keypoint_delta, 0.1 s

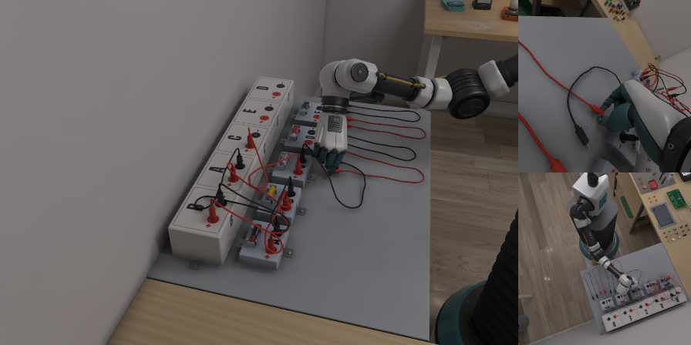R 163 734 925, -14 99 1, -4 0 -100, 1, tips 15 36 124, 16 58 125, 7 45 63, -10 43 56, -22 42 51. Base. Camera 1576, -1 63 78, 100 2 0

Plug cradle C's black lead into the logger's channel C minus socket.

R500507497499500496500500505t502514495i503487495m500500500r500500500l501499500 B500500500
